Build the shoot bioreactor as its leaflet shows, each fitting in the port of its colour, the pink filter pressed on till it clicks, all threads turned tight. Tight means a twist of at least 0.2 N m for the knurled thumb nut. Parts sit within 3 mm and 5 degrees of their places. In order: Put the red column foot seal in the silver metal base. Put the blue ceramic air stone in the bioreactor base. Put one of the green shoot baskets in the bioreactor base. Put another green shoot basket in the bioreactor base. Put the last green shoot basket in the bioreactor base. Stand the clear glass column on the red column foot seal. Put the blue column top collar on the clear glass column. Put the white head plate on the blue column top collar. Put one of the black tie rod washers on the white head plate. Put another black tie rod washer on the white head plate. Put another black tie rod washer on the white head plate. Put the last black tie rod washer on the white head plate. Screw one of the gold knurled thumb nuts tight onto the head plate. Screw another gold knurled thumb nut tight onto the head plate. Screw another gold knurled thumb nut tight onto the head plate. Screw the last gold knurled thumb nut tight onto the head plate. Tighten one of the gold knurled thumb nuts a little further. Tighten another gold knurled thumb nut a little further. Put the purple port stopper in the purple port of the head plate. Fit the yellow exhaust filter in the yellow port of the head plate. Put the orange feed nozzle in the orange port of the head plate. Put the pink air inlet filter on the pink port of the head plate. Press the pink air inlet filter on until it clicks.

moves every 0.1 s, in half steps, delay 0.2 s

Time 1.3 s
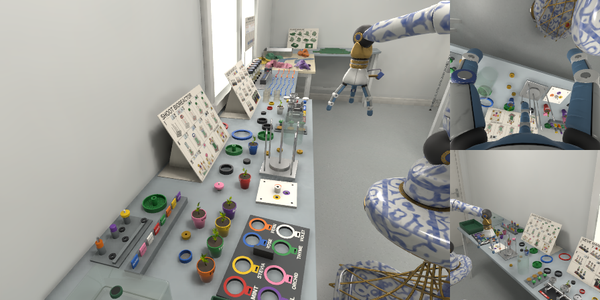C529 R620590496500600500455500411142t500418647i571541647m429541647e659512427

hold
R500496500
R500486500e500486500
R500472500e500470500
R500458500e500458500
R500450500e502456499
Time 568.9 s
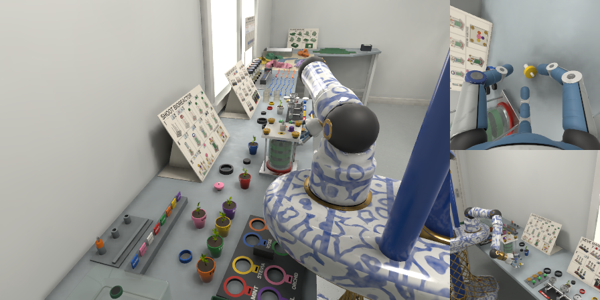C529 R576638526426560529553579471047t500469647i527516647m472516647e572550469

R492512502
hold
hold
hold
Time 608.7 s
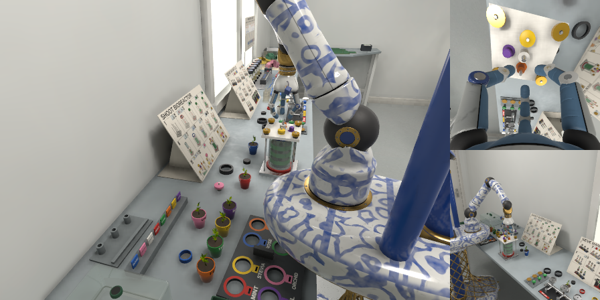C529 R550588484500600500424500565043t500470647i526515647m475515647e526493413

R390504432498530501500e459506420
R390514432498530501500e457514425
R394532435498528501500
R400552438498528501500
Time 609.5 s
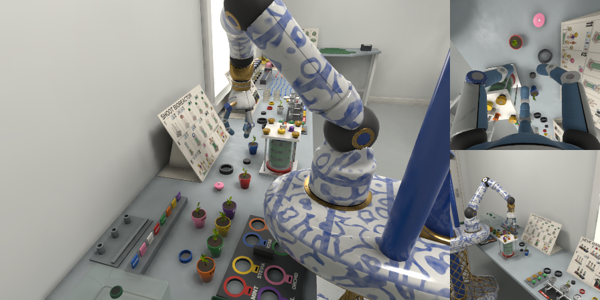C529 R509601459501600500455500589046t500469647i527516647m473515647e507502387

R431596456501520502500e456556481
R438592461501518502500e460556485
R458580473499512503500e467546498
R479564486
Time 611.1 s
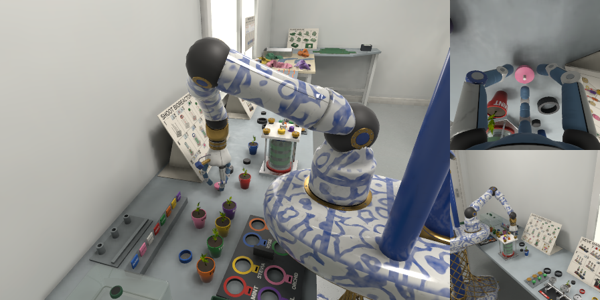C529 R492642449500600500471500596046t500469647i527516647m473515647e491525388

hold
Rt500506500i495497500m504497500
hold
Rt500506500i495497500m505498500
Rt500506500i495497500m505498500
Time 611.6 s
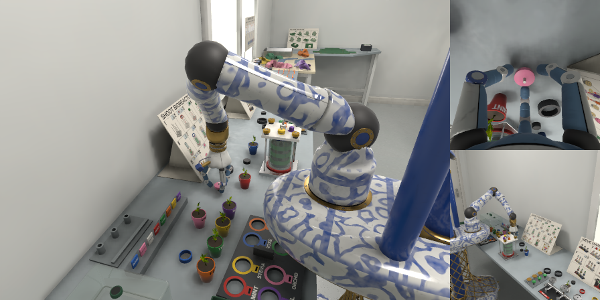C529 R492643449500600500471500596041t500472647i525515647m475514647e490526388

Rt500506500i495497500m505498500
Rt500501499i498498499m501499499
Rt500506497i492495496m507495497
Rt500511495i486491492m513492493
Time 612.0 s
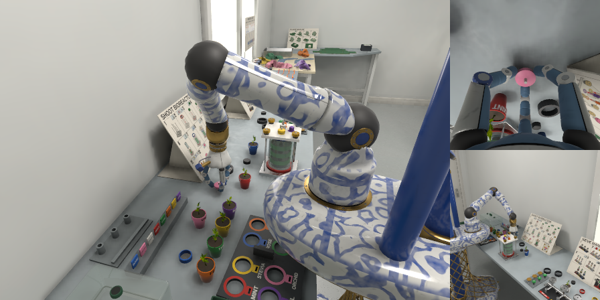C529 R492643449500600500471500596033t500477648i521513648m479513647e490526388

Rt500514494i482490491m517490492
hold
R500500500i484490492m516491492
hold
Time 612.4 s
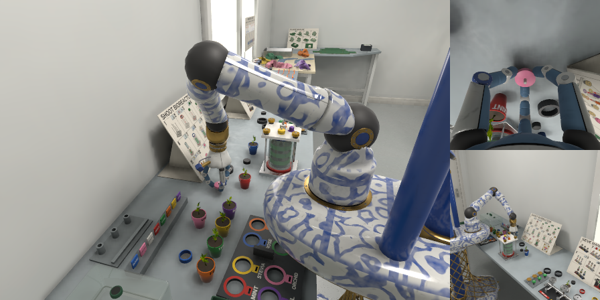C529 R492643449500600500471500596030t500477646i520512646m479511646e490526388

hold
R500470500
R501438502
R506408503500502500500e529446473
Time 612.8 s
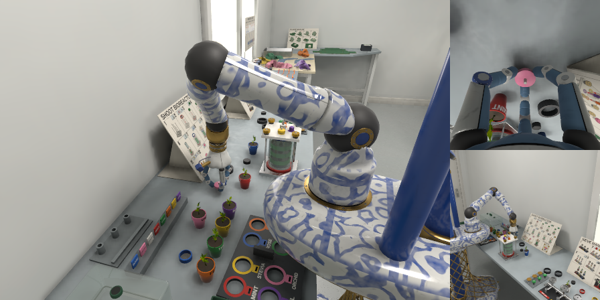C529 R492643449500600500471500596030t500478646i520512646m479511646e491525388

R514392508500506500500e534444470
R533386519499516498500e537444480
R554392528499526498500e537448493
R569400535499532498500i485487491m515493493e535454502
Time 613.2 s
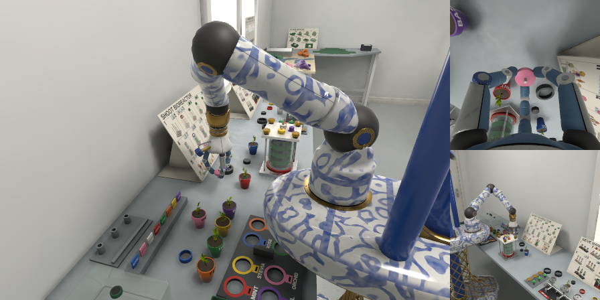C529 R494623450499600500473499596030t500477646i519513646m480511646e498513382

R577404540499534498500m511495495e530462509
R580408543499536498500
R584414546501538497500
R590424549501542497500t500514494i486486492
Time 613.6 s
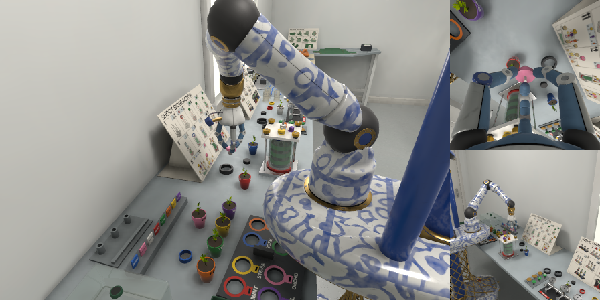C529 R508603457499600500496500600027t500478646i519513646m483510645e505504384

R596434550499546498500e512490543
R603448556499548498500t500513494i487485492e507498560
R607462555499548498500e509504570
R607480555499550498500
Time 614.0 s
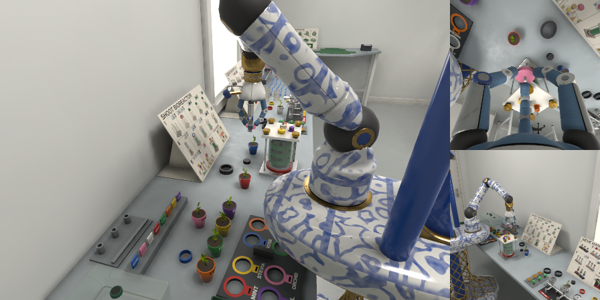C529 R527588466499600500526500596027t500478646i519513646m483510645e509501393

R602494554501548497500m509495496
R579508541501536497500
R554514528502524499500
R526512513500512500500i487484491
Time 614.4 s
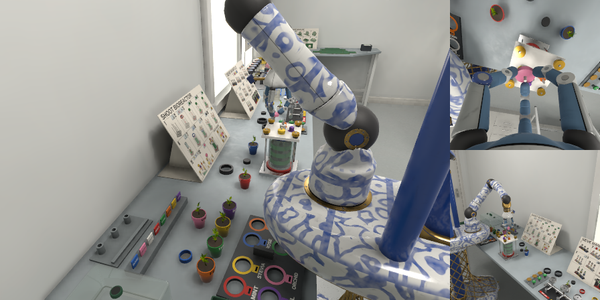C529 R548584477500600499557501582027t500477646i520512646m484510645e512503409

Rt500510496i492487494m503499499
hold
R499500498502500499500t500511496i490487494
Rm502498499
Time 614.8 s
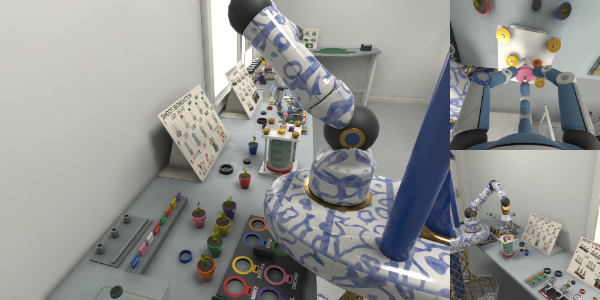C529 R553586480500600499563501577028t500477646i521512646m484510645e512503413

hold
hold
R506500499
R510500497
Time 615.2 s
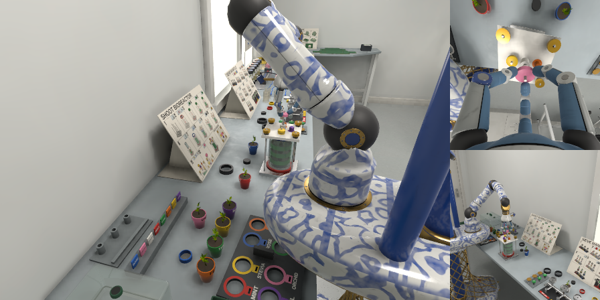C529 R553586480500600500564500577028t500477647i521511646m484510645e512503412

R508504498t501512495i489488494m501498500
R504508498
R500508500
R500506500
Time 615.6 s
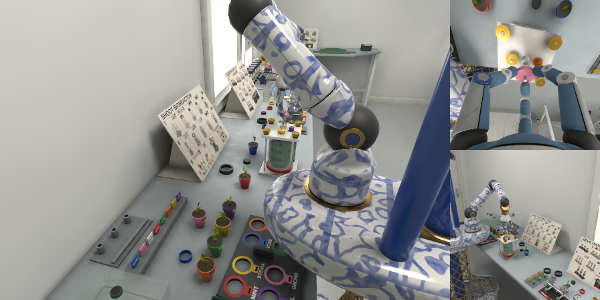C529 R554587479500600500563500577028t500477647i521511646m484510645e513503413

hold
R500500500
hold
hold
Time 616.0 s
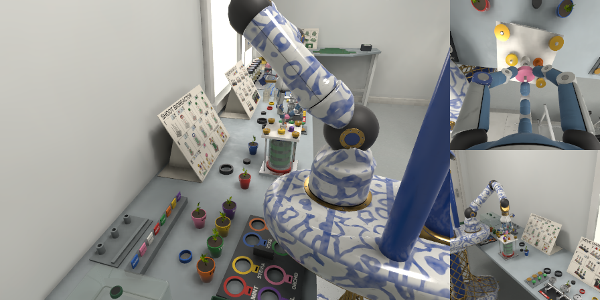C529 R554588479500600500564500577027t500477646i520512646m484510645e513503413

R500502500t501512495m500498500
R500506500
R500508500
R500510500
R500510500e491508505
R500510500
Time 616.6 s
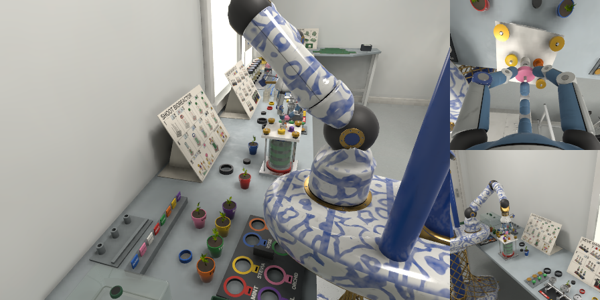C529 R554589479500600500563500577027t500477646i520512646m483509646e513504413

R500510500
R500500500t501513495i488486493m502499499
Rt501513495i487485492m503498499
Rt501514494
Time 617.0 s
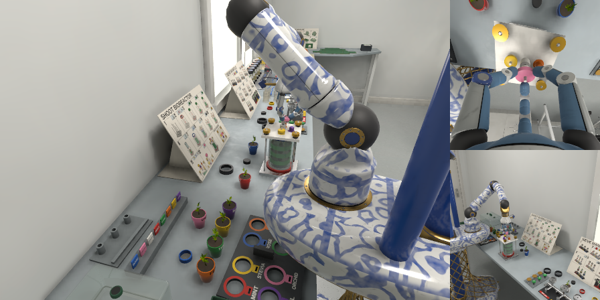C529 R554590479500600500563500577027t500477646i520512646m483509645e512505414

Rt501512495
Rt501513495
hold
Rt501514494m502499499
Rt501519490i480481486m511494494
Rt501523488i476479483m515491491
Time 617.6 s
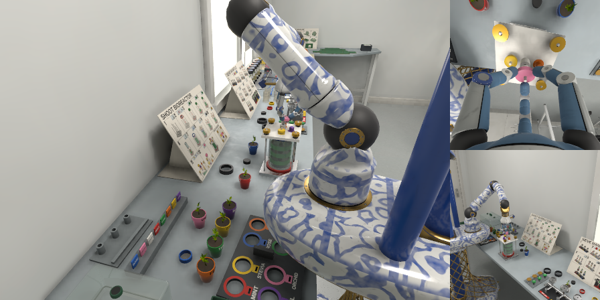C529 R554590479500600500563500577027t500478646i520512646m483509645e512505414

R500502500t501523488i476478482
R500504500t501522488
R500508500t501523488i475478482m516490491
R500510500t501526485i472476478m519489488
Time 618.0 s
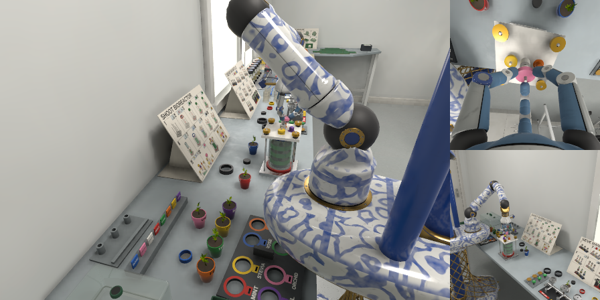C529 R554590479500600500564500577026t500478646i520512646m484509645e512505414

R500512500t501529483i469474474m523487485
R500516500t501530482i467474472m525486484
Rt501529483i468474474m524486484
Rt500528484i466480475m530483477
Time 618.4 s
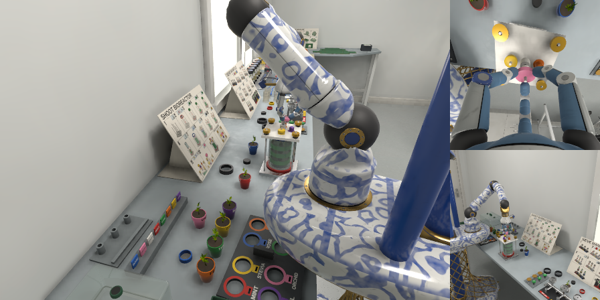C529 R554591479500600500564500577026t500479646i520512646m484509645e512505414

hold
hold
R499518503
R499522503
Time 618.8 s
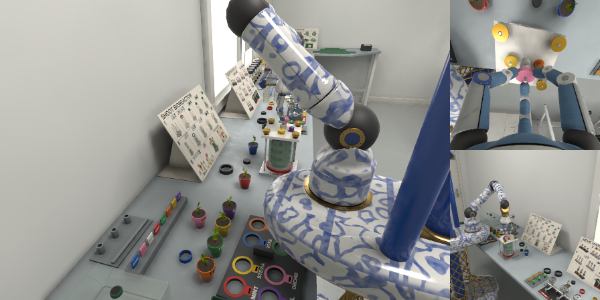C529 R554591479500600500564500577026t500479646i518513645m483509645e511505414

R499524503
R499526503
hold
hold
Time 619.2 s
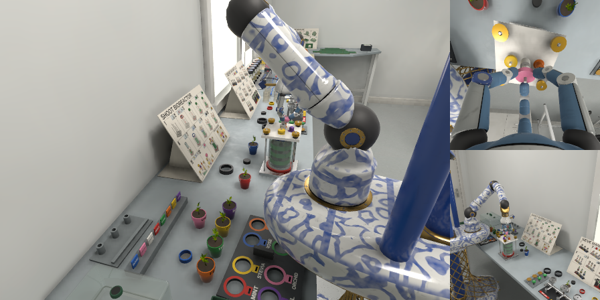C529 R554591479500600500564500577026t500478645i518513645m483508645e511505415

R499528503
R499530503
R499532503
R499534503
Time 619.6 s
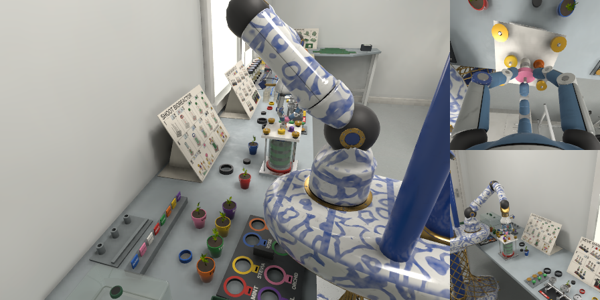C529 R554591479500600500564500577026t500478645i518513645m483508644e511505415

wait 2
R498536501
R500538500
hold
R499538503
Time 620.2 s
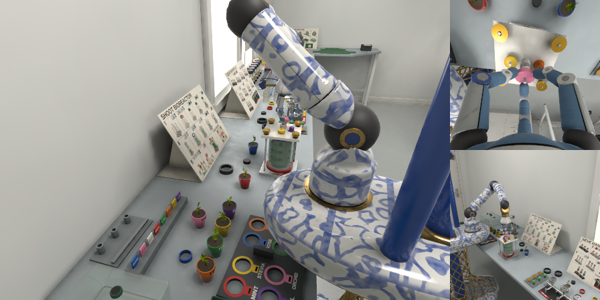C529 R554591479500600500564499577026t500479645i518514644m483508644e511505415

Ri468478478
hold
R500502504500500500500
hold
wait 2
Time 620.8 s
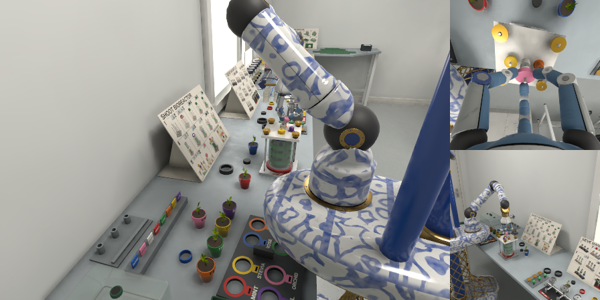C529 R554591480501600500564500577026t500478645i517514645m482508645e512505414

hold
R501500502500500500500
hold
Ri469477476m533486476
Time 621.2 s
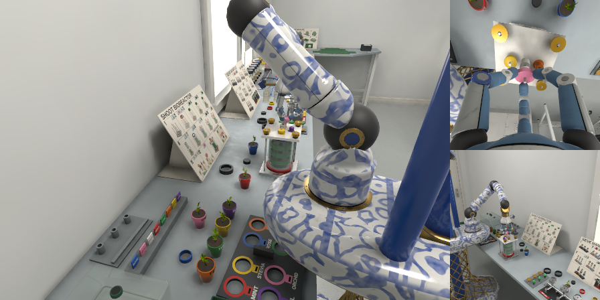C529 R554591479500600500564500577026t500479645i517514645m481507645e512504414

hold
R500500500500500500500
hold
Rt500526486i469476475m534486475
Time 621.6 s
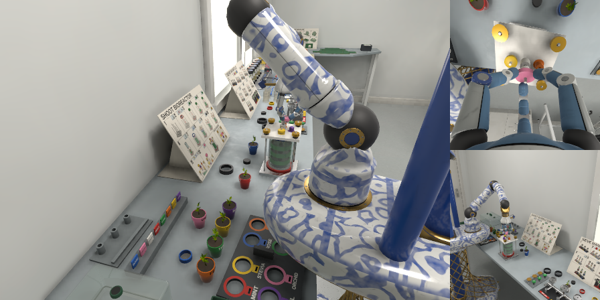C529 R554591479501600499564500577026t500479645i517515645m481507645e512504414

hold
Rt500523489i472480480m529487480
Rt500510496i487490494m514495493
Rt500500499i500500501m500501500
Rt500499500i501500500m499501500
Rt500499500i501500500m498501500
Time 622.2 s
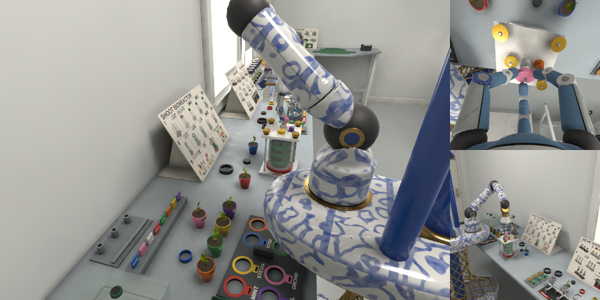C529 R554591479501600499564500577027t500479645i517515646m481507645e512504414

Rt500498500i501500499m497501500
Rt500496499i504501499m495503500
Rt500491501i508502500m493506501
Ri509501501m494506501
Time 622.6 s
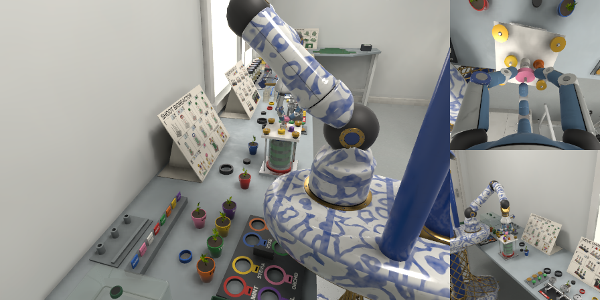C529 R554591479501600500564500577032t500476645i519516646m479508645e512504414

Ri506500501m496505501
hold
Rm499502500
hold
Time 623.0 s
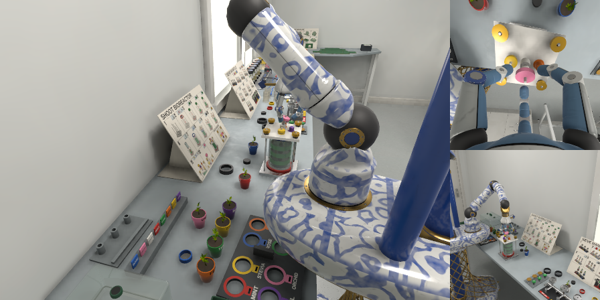C529 R554591479501600500564500577048t500468646i527517646m473515647e512504414

hold
R496506502501498502500
R494512501t500502500i499498500m502499500
R496510500t500508500i494495500m507496500
R497504499t500511500i490494500m510494500
Rt500511500i490494500m510494500
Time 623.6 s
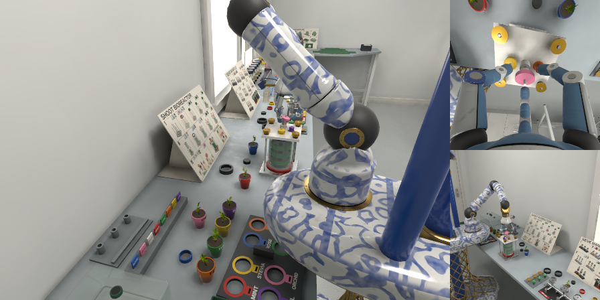C529 R553592480500600500563500578047t500469646i527516646m473515646e512504414

Rt500512500i490494500m510494500
Rt500505498i493496497m507496497
Rt500516491i479488487m521488487
Rt500526484i467481475m532481475
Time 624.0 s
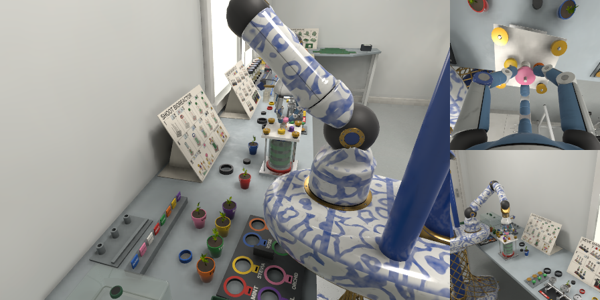C529 R553592479500600500563500577031t500477648i521512648m480512648e512504414

Rt500528483i465480473m535480473
hold
Ri466481475m534482475
R500502500
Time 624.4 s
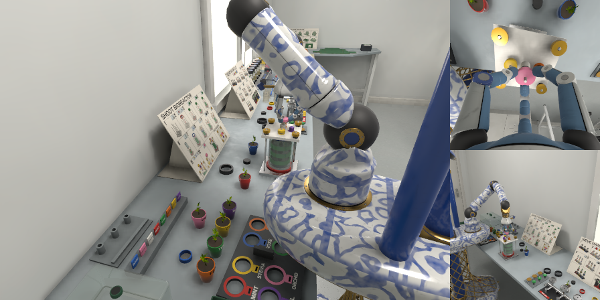C529 R553592480500600500563500577029t500478646i520511646m481511646e512505414

hold
hold
hold
R500502500
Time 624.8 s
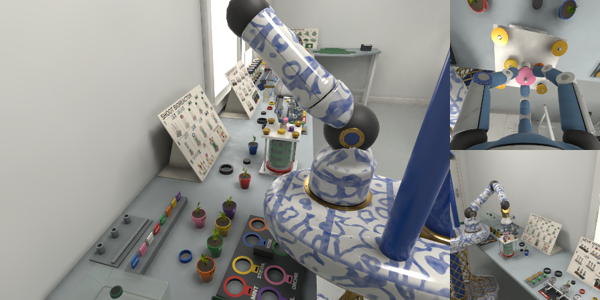C529 R553593479500600500563500577028t500479646i520512646m481511646e512505414

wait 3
R500504500
hold
R501508502
R501512502
R500512500
R500512500500500500500
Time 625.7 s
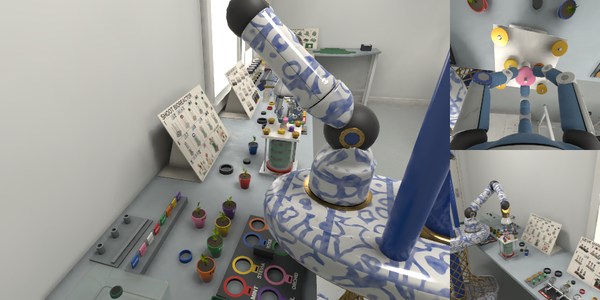C529 R553593479500600500563500577028t500479646i520511646m481511646e512505415

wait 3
R501508502
R501504502500502500500
R500502500
R500502500
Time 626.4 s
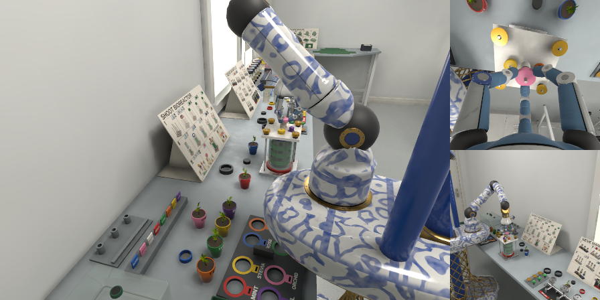C529 R553593479500600500563500577028t500479645i520511646m481511646e512504414

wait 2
R501504502
R501508502
R500510500
R500512500
R501516502t500526486i465482475
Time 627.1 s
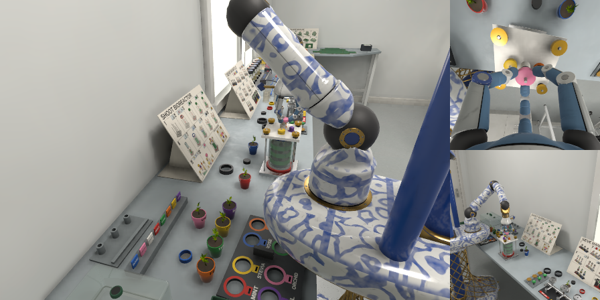C529 R553593479500600501564500577028t500479645i521511646m481511646e512504414

R499518503497500499500
hold
Rt500527485i466481476m533481476
R500516500500500500500
hold
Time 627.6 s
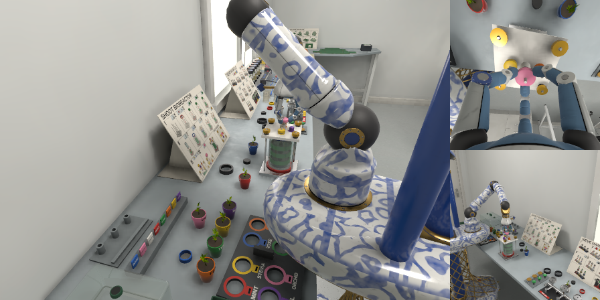C529 R553593479500600500564500577028t500478645i520511646m481511645e512505415

hold
R501492502
R499472503
R499464503e500496491
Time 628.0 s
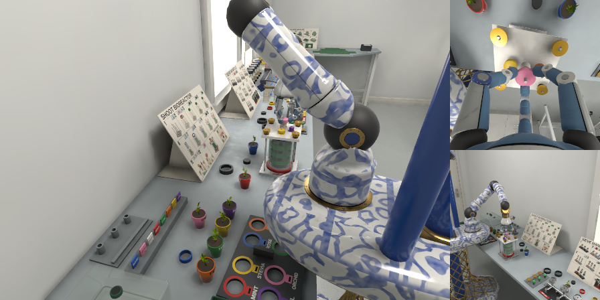C529 R553593479500600500564500577028t500478645i521511646m481511646e512504414

R500460500e500494491
R498470501
R500474500
R502484499
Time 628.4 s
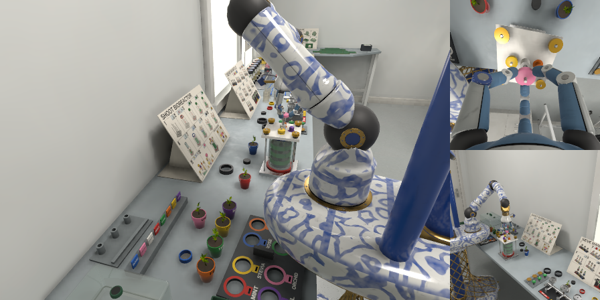C529 R553587480500600500564500577029t500478646i520511646m481511646e512503412

R500494500
hold
hold
R500508500
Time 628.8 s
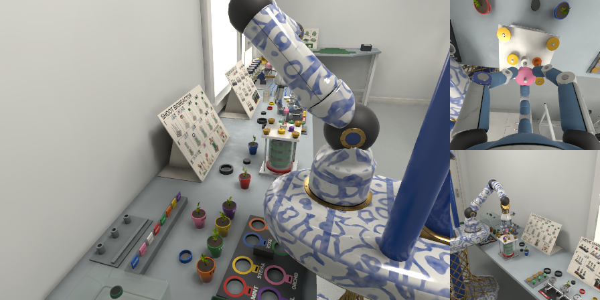C529 R553584480500600500564500577029t500478646i520511646m481511646e513502412

R500518500
R500522500
R502520499
R502514499
